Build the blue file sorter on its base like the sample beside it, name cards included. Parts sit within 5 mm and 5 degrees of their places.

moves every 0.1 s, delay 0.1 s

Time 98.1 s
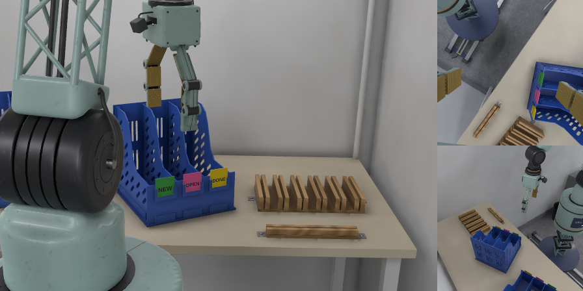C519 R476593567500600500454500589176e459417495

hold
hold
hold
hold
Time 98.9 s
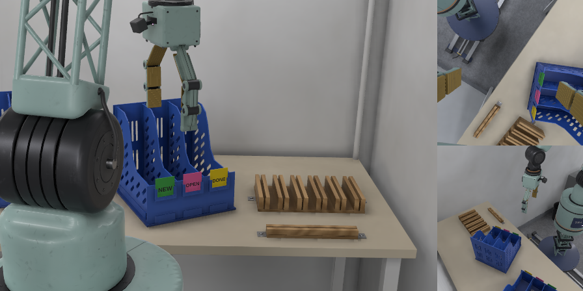C519 R476593567500600500454500589176e459417495

done
